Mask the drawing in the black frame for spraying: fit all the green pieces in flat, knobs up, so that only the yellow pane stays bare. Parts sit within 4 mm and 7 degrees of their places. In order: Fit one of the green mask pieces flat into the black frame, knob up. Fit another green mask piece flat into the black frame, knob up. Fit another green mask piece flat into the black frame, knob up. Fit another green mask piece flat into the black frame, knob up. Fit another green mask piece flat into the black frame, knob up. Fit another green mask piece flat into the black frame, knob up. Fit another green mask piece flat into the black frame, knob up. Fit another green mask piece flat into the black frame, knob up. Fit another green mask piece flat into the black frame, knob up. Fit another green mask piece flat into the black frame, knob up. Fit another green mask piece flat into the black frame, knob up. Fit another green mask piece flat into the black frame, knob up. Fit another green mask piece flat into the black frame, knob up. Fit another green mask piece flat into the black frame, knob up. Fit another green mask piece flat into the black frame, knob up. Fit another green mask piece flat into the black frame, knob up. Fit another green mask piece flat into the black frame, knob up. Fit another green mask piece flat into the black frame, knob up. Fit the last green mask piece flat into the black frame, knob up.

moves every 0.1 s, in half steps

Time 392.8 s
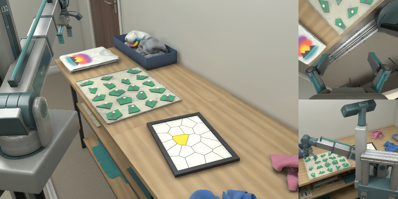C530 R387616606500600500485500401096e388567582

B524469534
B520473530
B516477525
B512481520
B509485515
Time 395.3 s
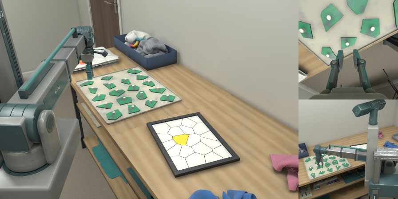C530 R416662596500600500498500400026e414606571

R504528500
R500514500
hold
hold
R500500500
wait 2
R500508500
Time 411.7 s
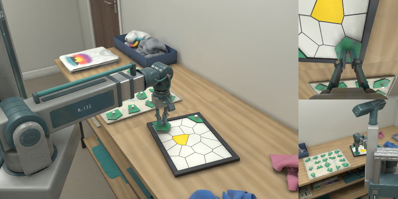C530 R506675502500600500408500460012e487617487

R497516501
R497510501
R497508501
R499506502
hold
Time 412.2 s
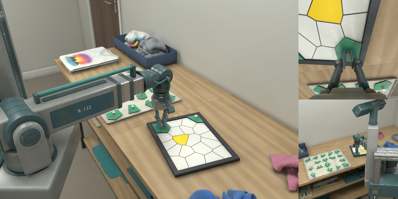C530 R506677502500600500408500460012e486619487

hold
R500502500500500500510
R500502500500500500509
hold
hold
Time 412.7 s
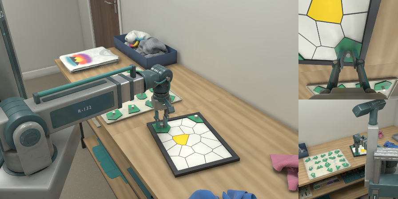C530 R506677502500600500408500460021e486619487

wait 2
R500492500
R499482502
R497470505500496500500
R492460514500494500500
R480460530500484500500
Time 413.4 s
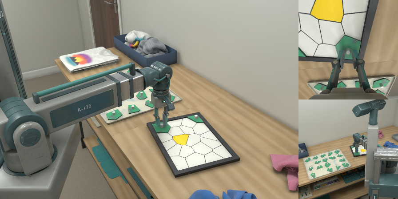C530 R506673503500600500409500459021e486616487

R466466552500474500500
R449478581500460500500
R433488604500448500500
R420496625500438500500
R413498637500432500503
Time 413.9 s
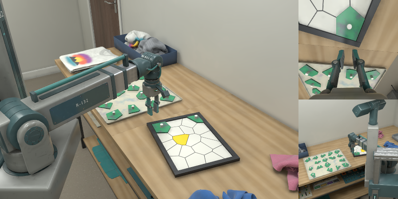C530 R496669518500600500423500436021e478613501

R409500644500428500500
R406500644502426501500
R406500644502426501500
R406500644501428503500
R406500644501428503500
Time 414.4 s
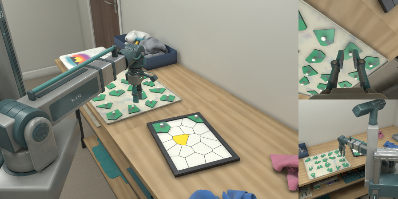C530 R478668547501600500463500407024e464612525

R405502646502428501500
R405500646502426501500
R405500646500426500500
R405500646500426500500
R408500645500428500500
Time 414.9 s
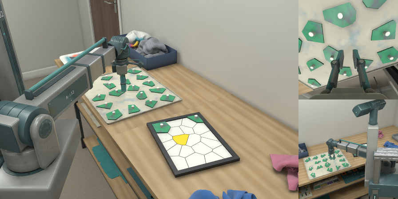C530 R459669575501600499512499401024e450612552

R409500644502430501500
R412500638501432503500
R420504622501438503500
R431510603502446501500
R449516577502460501500
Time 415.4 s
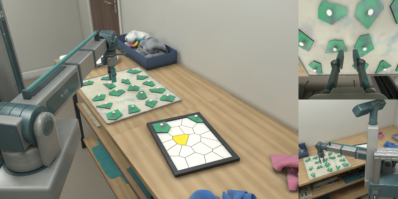C530 R442669601500600500554500416024e437613577

R466522552500474500500
R480522530500486500500
R491518515
R497512505
hold
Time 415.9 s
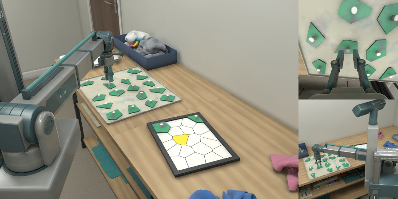C530 R438673608500600500564500423024e433616584

hold
hold
hold
R500510500
R499520502
R499528502
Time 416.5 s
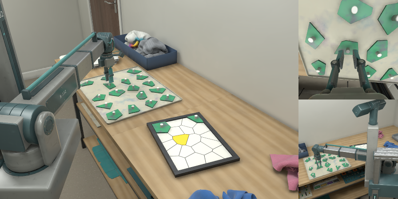C530 R438674608500600500564500423024e433617584

R499528502
R499522502
R500516500
hold
R500504500
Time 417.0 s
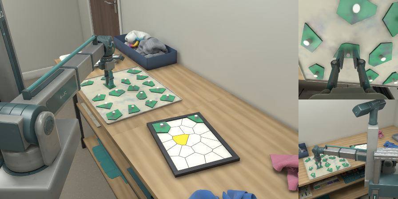C530 R438679609500600500564500423024e433621584

hold
R500500500500500500476
hold
hold
hold
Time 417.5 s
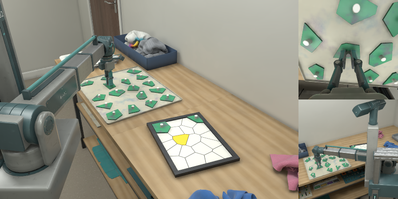C530 R438679609500600500564500423012e433621584

hold
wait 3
R500490500
R500478500
R505462496500502500500
R512452488500506500500
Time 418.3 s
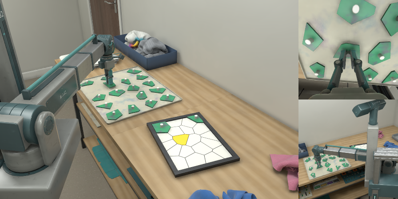C530 R438676608500600500563500423012e433619584

R526452469500516500500
R544458447500528500500
R567474419500544500500
R587486398500556500500
R604494378500566500500
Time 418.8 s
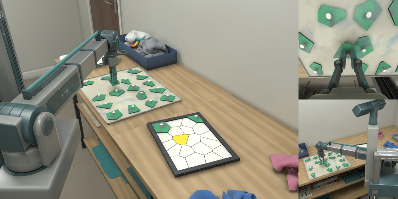C530 R447669598500600500546500411012e441612573

R613498367500572500500
R617500360500576500500
R621500358500576500500
R621500358498578499500
R622500356498578499500
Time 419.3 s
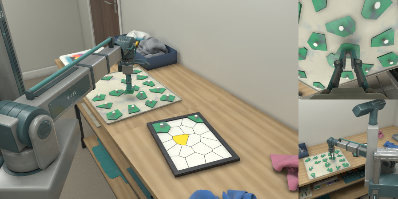C530 R470669571500600501497501400012e460612548

R621500358498578499500
R621500358498578499500
R621500358498576499500
R621500358498576499500
R621500358498578499500
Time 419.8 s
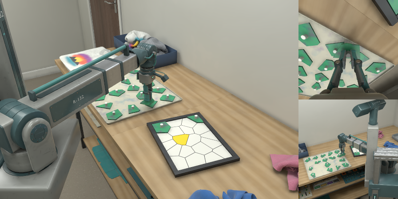C530 R494669543499600500447500415012e479612523

R621500358498578499500
R614502365498572499500
R605506376498566499500
R584510399499554497500
R566512421499542497500
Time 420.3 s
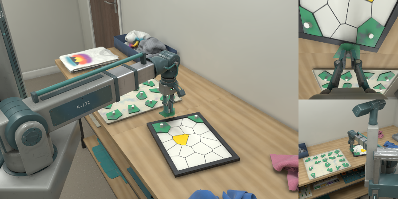C530 R516669517499600500414500450012e497613501

R543510449498528499500
R525508471500516500500
R512506488
hold
hold
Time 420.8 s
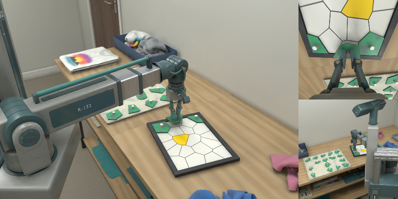C530 R521671510500600500408500461012e501614495

hold
R500506500
R500512500
R500518500
R500520500
R500520500
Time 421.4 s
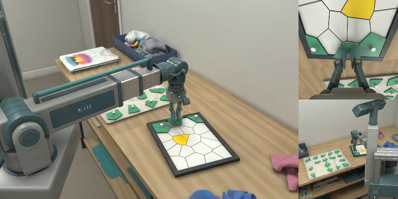C530 R522673510500600500408500461012e501616495

R500520500
R499516502
R496512502
hold
R497506501
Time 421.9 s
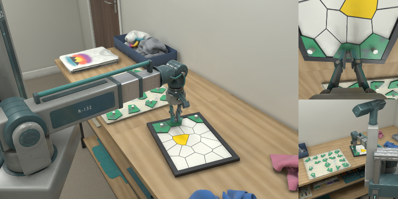C530 R521676511500600500408500461012e501619495

hold
hold
hold
R500502500500500500510
R500502500500500500509
hold
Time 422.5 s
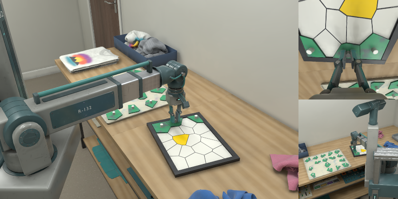C530 R521677510500600500408500461015e501619496

hold
hold
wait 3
R500492500
R500482500
R495468504500498500500
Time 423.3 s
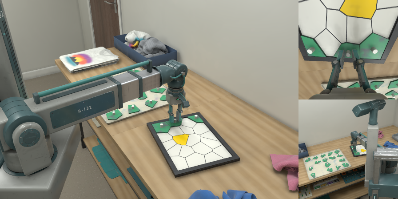C530 R521675511500600500408500461021e501619495

R488460509500494500500
R469460521500482500500
R449468535500470500500
R420478555500452500500
R397488571500438500503
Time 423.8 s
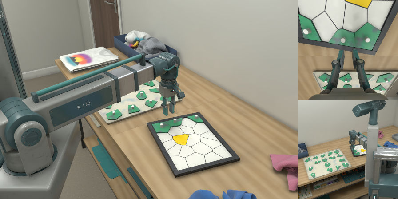C530 R512669517500600500416500445021e495613499

R377496585500426500500
R365500592500420500500
R361500596500416500500
R357500598500414500500
R357500598499412502500
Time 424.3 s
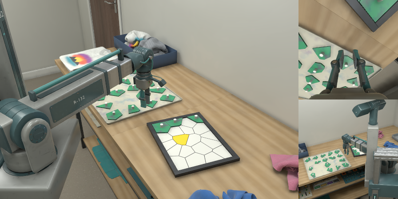C530 R486669535501600500458500409024e473612513

R357500598501412503500
R357500598501414503500
R359500599502414501500
R356500600502414501500
R359500599502414501500
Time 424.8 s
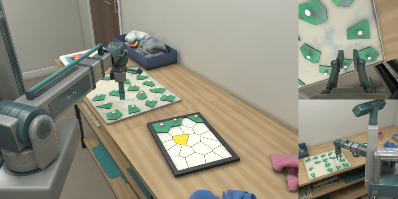C530 R458668554501600500516500401024e450612530

R360500598501414503500
R364502593499418502503
R377506585499426502500
R396510573500438500500
R424516552502454501500
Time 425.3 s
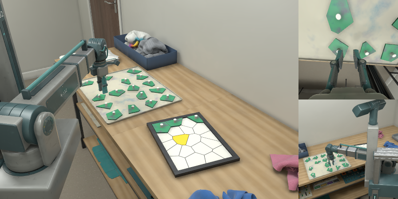C530 R433669571501600500562499422027e429613546

R448522536502468501500
R472522520
R487518511
hold
hold
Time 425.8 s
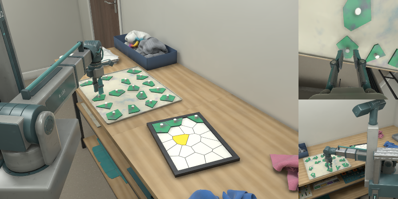C530 R428673575500600500570500429027e424616550

R500502500
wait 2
R499512502
R499522502
R498530503
R499530502
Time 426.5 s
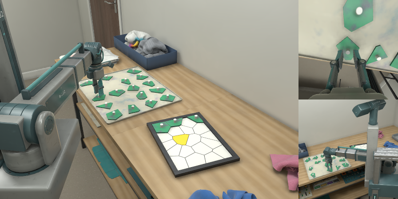C530 R428676575500600500570500429027e424618551

R499524502
R500516500
hold
R500504500
hold
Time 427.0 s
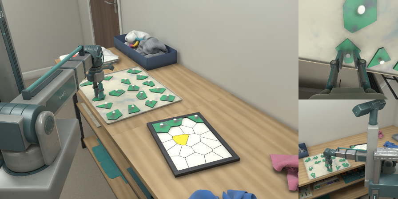C530 R428679575500600500570500429027e424621551

R500500500500500500473
hold
hold
hold
hold
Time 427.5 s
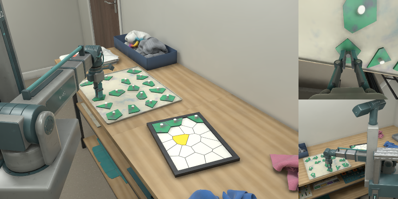C530 R428679575500600500570500429012e424621551

hold
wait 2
R500490500
R500478500
R505462496500502500500
R512452491500508500500
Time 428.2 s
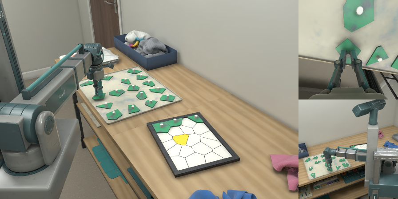C530 R428675575500600500570500428012e424619551

R533450480500518500500
R556458466500530500500
R588472448500546500500
R614486431500560500500
R634494417500572500500
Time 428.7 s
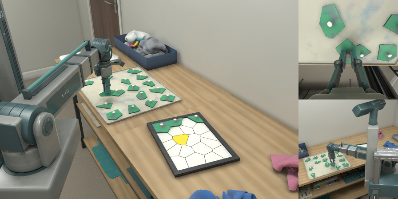C530 R443669567500600500548500412012e434613544

R646500408500580500500
R653500405498582499500
R655500404498584499500
R657500406498584499500
R657500406498584499500
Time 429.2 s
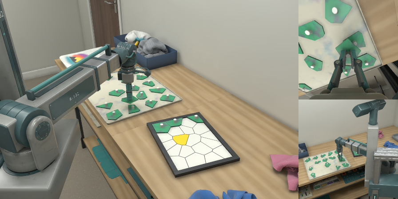C530 R473669548499600500494500400012e458612528

R657500403498584499500
R657500403498584499500
R657500403499586497500
R658500404499586497500
R657500406499584497500
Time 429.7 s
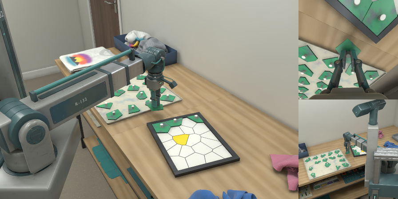C530 R504669529500600500440500420012e484612512

R655500404498584499500
R648502409498578499500
R636506418498572499500
R611510432498560499500
R586512447501546498500
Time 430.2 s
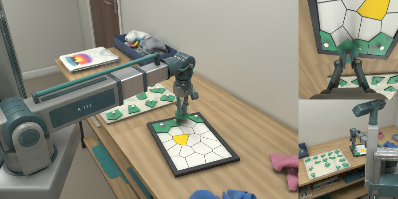C530 R530670513499600500409499458012e509613499

R556512466501530498500
R533508480501518498500
hold
R507502497
hold
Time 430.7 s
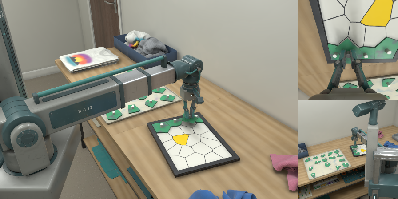C530 R536671509500600500405500468012e515614495

hold
R499508502
R497514501
R497520501
R498522499
R500522500
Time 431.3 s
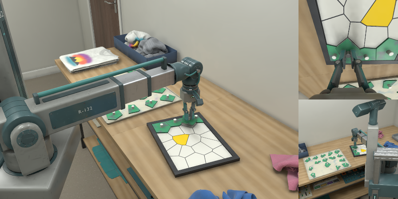C530 R536673509500600501405500468012e515617495

R500520500
R500514504
R499508506
R499504506
R500504504
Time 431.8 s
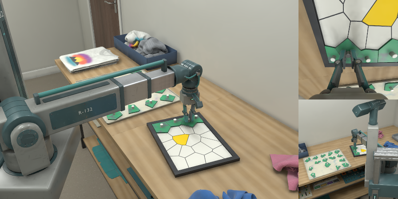C530 R536676510500600500405500468012e515619496

R499504502
R500506500
R500504500
hold
hold
R500502500500500500510
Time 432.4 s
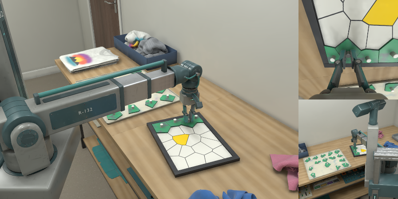C530 R536677510500600500405500468012e515619496

R500502500500500500509
hold
hold
hold
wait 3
R500492500
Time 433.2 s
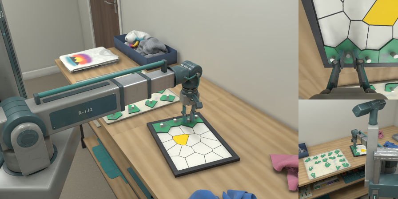C530 R536677510500600500405500468021e515620496

R500482500
R495468504500498500500
R489458510
R471458525500494500500
R452466541500488500500
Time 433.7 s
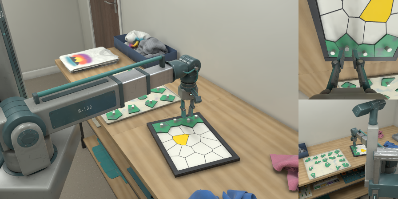C530 R533671512500600500406500467021e513615497

R426478565500482500500
R404488587500478500500
R387496602499474502500
R376500610499472502503
R371500614500470500500
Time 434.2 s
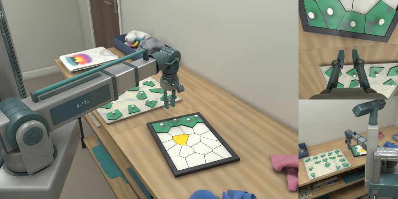C530 R514669530500600500412500452022e498612511

R369500617500470500500
R368500619500468500500
R368500619502468501500
R367500616502468501500
R367500616502470501500
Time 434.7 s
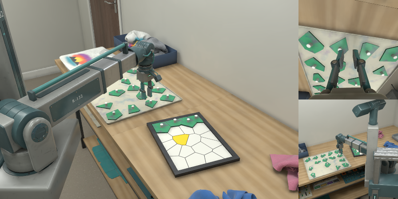C530 R488669553501600500425500434024e476612531

R369500617502470501500
R368500619501470503500
R369500617501470503500
R374502613499470502503
R386506600500474500500
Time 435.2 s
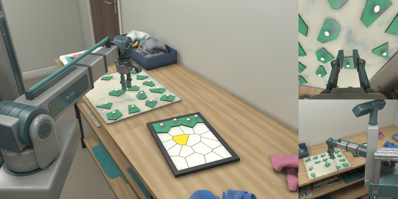C530 R462669576500600499440500420024e455612551

R405510585502478501500
R430516563502484501500
R454522542502488501500
R474522524
R487518511
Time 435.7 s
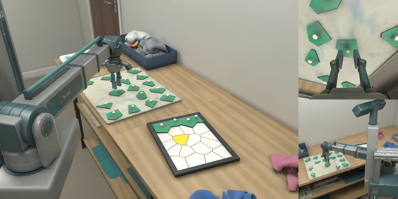C530 R450672587500600500448500415027e443615563

R495512504
hold
hold
hold
hold
R500510500
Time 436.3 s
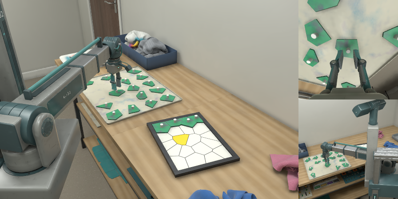C530 R450673587500600500448500415027e443616563

R500518500
R499526502
R499528502
R499524502
R500516500
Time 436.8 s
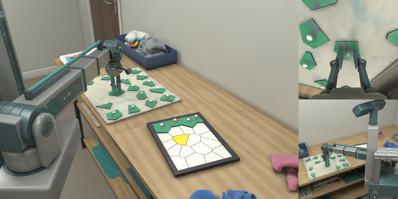C530 R450678587500600500448500415027e443620563

hold
hold
hold
R500500500500500500473
hold
hold
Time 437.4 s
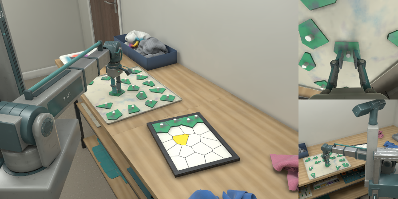C530 R450679587500600500448500415023e443621563

hold
hold
hold
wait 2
R500490500
R501480498
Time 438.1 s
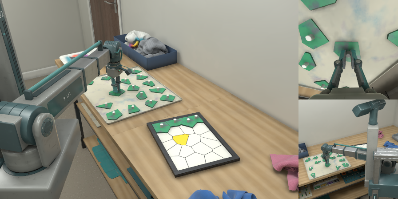C530 R450678587500600500448500415012e443621563

R505462496
R511452490500496500500
R526450476500492500500
R546458458500488500500
R571474436500482500500
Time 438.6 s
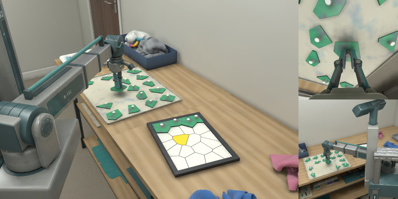C530 R454670583500600500451500413012e445614560

R592486417500476500500
R609494400498472499500
R619498392498468499500
R625500386498466499500
R626500384500466500500
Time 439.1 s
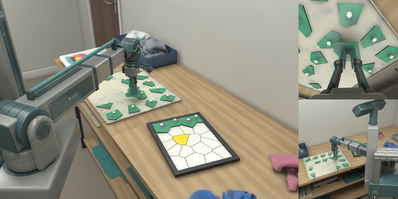C530 R476669563500600500470500405012e463612543

R626500384500466500500
R626500384498466499500
R627500385498466499500
R627500385498466499500
R627500385498468499500
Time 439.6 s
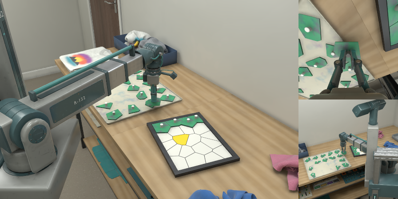C530 R501669541499600500493500400012e483612523

R627500383499468497500
R627500383499466497500
R627500383501466498500
R627500385500466500500
R626500387498466499500
